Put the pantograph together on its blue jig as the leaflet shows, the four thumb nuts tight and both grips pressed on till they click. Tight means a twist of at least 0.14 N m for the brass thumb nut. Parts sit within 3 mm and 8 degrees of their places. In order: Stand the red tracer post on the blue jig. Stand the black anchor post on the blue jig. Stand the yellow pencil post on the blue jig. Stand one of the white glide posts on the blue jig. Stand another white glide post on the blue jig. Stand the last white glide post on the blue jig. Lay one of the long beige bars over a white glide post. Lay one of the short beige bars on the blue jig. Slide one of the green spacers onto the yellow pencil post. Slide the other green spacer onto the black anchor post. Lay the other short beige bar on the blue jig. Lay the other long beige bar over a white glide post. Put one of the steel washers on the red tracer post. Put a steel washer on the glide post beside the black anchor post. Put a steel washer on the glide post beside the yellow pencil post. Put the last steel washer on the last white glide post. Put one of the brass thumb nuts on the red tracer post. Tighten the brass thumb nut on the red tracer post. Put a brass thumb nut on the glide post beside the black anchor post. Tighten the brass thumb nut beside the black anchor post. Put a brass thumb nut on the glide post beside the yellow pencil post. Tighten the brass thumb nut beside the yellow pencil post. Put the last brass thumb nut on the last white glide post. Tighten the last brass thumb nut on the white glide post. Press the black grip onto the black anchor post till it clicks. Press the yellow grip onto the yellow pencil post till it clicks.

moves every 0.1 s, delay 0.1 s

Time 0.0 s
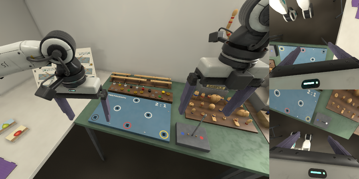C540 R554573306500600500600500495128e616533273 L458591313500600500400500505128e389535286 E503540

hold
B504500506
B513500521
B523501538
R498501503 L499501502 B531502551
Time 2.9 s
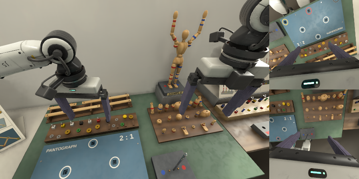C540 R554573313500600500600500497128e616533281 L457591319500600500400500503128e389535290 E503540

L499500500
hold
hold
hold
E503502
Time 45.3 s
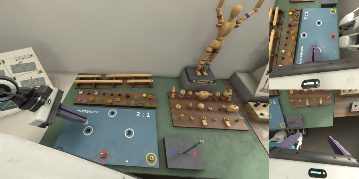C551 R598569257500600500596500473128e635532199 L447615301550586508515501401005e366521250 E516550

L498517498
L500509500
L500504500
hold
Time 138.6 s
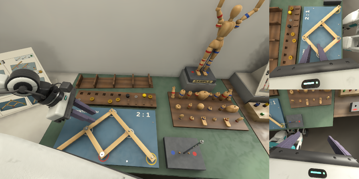C550 R596568254500600500596500472128e632531196 L456615307543590507515500401029e366532264 E516550

L539495535500489500500e525546541
L539498535501489500500
L539501534501489500500
L538503534500489500500
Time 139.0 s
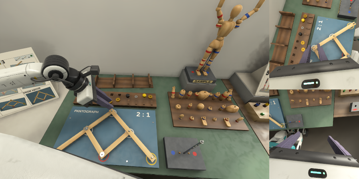C551 R598569257500600500596500473128e635532199 L477613326541590515535500406029e383558287 E516550

L538505534501489500500
L538508534501489500500
L537513533501489499500
L536518532501489499500
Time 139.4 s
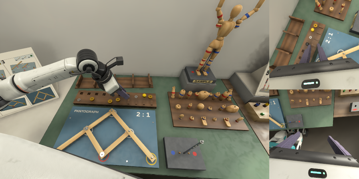C551 R598569257500600500596500473128e635531199 L492616339538590520548500412029e397566297 E516550

L529524525501490500500
L518529516501492500500
L508528509501495500500
L502521503
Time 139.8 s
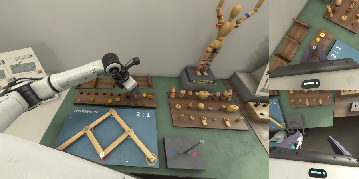C551 R598569257500600500596500473128e635531199 L504626350534590526561500420029e412573303 E516550

L500514500
L499507500
L499503500
hold
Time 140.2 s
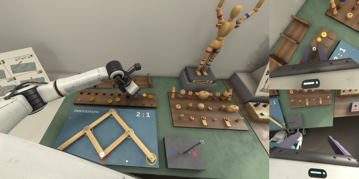C551 R598569257500600500596500473128e635532199 L505632351534590527562500421029e414576302 E516550

hold
hold
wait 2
L499503500
L499507500
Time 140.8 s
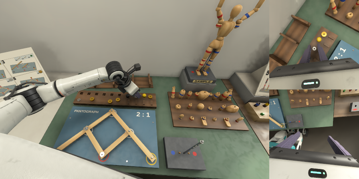C551 R598569257500600500596500473128e635532199 L505633351534590527562500421029e413576301 E516550

L499507500
L500504500
hold
hold
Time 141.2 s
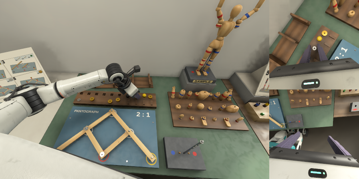C551 R598569257500600500596500473128e635532199 L504635351534590527562500421028e413577301 E516550

L500500500500500500472
hold
hold
hold
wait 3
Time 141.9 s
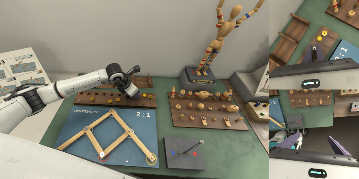C551 R598569257500600500596500473128e635532199 L504635351534590527562500421017e413577301 E516550

hold
L500490500
L500479500
L500469496500503500500
L499464488500507500500
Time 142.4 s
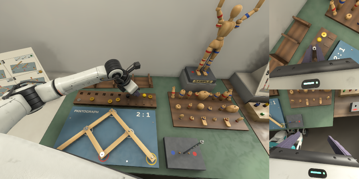C551 R598569257500600500596500473128e635532199 L504626350535590527560500420017e412574302 E516550

L496467473500511500500
L494476459499514500500
L493484451499515500500
L492491448499516500500
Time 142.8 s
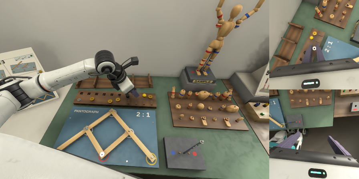C551 R598569257500600500596500473128e635532199 L503615337539590521547501412017e407570302 E516550

L492496447499516500500
L492500446499516500500
L492504446499516500500
L493509448499516501500
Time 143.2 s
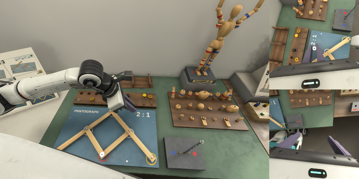C551 R598569257500600500596500473128e635532199 L499614314543590511524501403017e398568297 E516550

L494514457499514501500
L495518468499511500500
L497518482500507500500e493501493
L499515494500503500500
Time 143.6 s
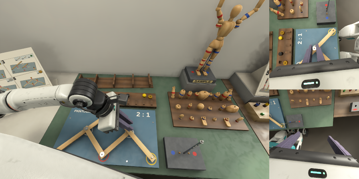C551 R598569257500600500596500473128e635532199 L497620296544590502505500400017e393569291 E516550

L500509500
L500504500
L500501500
hold
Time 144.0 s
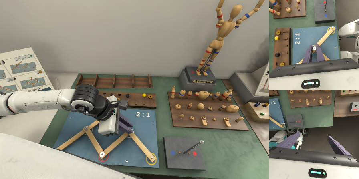C550 R596569254500600500596500472128e632531196 L495623294544590501503500400017e391569290 E516550

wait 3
L500502500
L500504500
L501506500
L501508501
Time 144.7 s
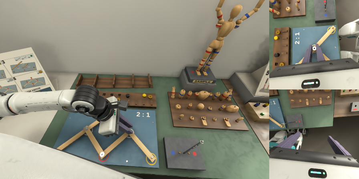C550 R596569254500600500596500472128e632531196 L495624294544590501503500400017e391569289 E516550

L500509501
L500508500
L500505500
L500502500
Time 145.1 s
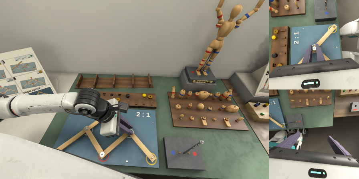C550 R596569254500600500596500472128e632531196 L495627294544590501503500400017e391571288 E516550

hold
hold
L500500500500500500515
L500500500500500500512
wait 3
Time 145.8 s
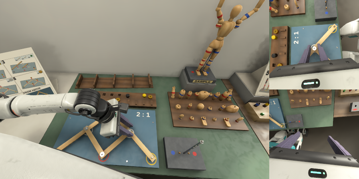C550 R596569254500600500596500472128e632531196 L495628294544590501503500400032e391571288 E516550

hold
L500495500
L500486500500499500500
L493478505500496500500
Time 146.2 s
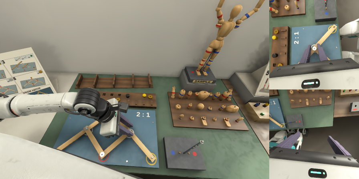C550 R596569254500600500596500472128e632531196 L495625294544590502503500400029e391570289 E516550

L481475513500491500500
L470478520500487500500
L463484525500485500500
L459489528500484500500
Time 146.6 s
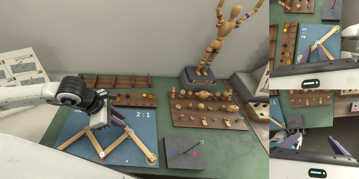C550 R596569254500600500596500472128e632531195 L483615302543590510521500402029e380559284 E516550

L457493528500484500500
L457495529500484500500
L457497529500484500500
L456499529500484500500
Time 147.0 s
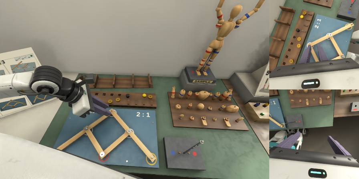C550 R596569254500600500596500472128e632531196 L467613314540590519542500409029e371547275 E516550

L455501529500484500500
L456502529500484500500
L456504529500484500500
L456507528500484501500
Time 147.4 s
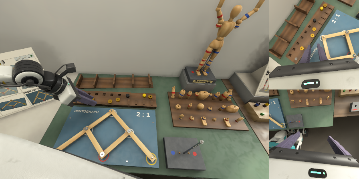C550 R596569254500600500596500472128e632531196 L445614328534590528565499424029e366532264 E516550

L456509528500484501500
L457512527501484500500
L458517526501484500500
L465522522500486501500
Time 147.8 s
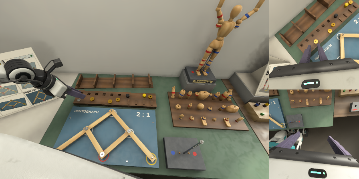C550 R596569254500600500596500472128e632531195 L428618339527590535580499440029e365529262 E516550

L478528514500489501500
L489527507501493500500
L496520502
L499512500500499500500
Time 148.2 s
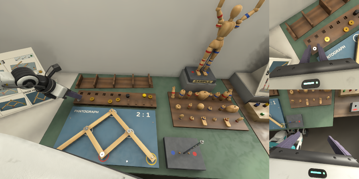C550 R596569254500600500596500472128e632531195 L419629344522590538588499452029e366533264 E516550

L500505501
L500502500
hold
hold
hold
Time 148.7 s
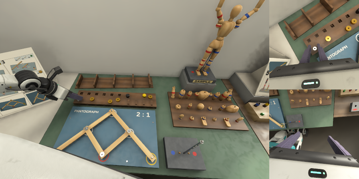C550 R596569254500600500596500472128e632531195 L419632344521590539588500452029e366535265 E516550

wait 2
L501504500
L502507500
L501506499
L500503499
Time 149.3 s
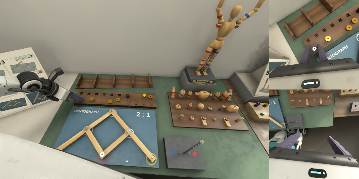C550 R596569254500600500596500472128e632531196 L420634344521590538588499452029e367536265 E516550

hold
hold
L500501500500500501471
hold
hold
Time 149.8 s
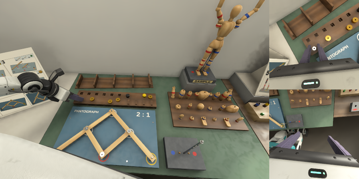C550 R596569254500600500596500472128e632531196 L419634344521590539588500452029e367536266 E516550

hold
hold
hold
hold
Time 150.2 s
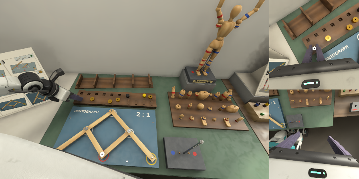C550 R596569254500600500596500472128e632531196 L419634344521590539588500452017e367536266 E516550

hold
L500490500
L501479500
L505467499500501500500
L512462496500502499500
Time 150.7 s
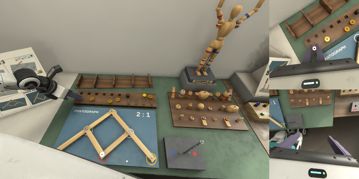C550 R596569254500600500596500472128e632531195 L420628344520590538588500452017e366534264 E516550

L526467489500504499500
L539476483500505500500
L546485481500505500500
L550491480499505500500
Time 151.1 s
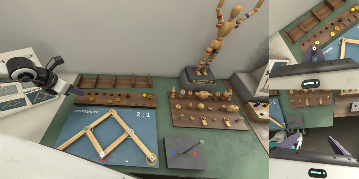C550 R596569254500600500596500472128e632531196 L436614337523590537584500446017e366532264 E516550

L551495479499506500500
L550499480500506500500
L549504480500505499500e517534527
L548508480500505499500e522534529
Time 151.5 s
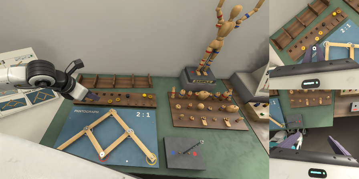C550 R596569254500600500596500472128e632531196 L455613329526590535580500440017e369543271 E516550

L541513483500505500500
L530518487500504500500
L516518492
L505516497
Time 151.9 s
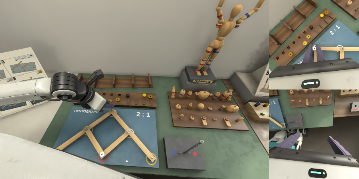C551 R598569257500600500596500473128e635531199 L472620324528590534577500436017e380558282 E516550

L500510500
hold
L500501500
hold
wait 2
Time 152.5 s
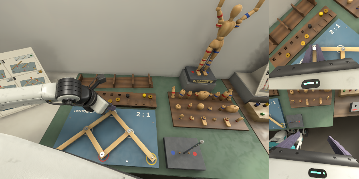C551 R598569257500600500596500473128e635531199 L473624324528590534577500436017e381561283 E516550

hold
L499502500
L498504500
L499506500
L500507500
L500508500
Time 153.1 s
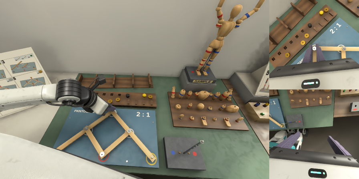C551 R598569257500600500596500473128e635531199 L472625324528590534577500436017e381561282 E516550

L500508500
L500506500
L500502500
hold
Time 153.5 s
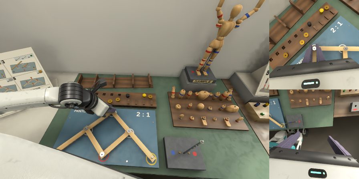C551 R598569257500600500596500473128e635531199 L472628324528590534577500436017e381562282 E516550

hold
L500500500500500500519
hold
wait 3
L500500500
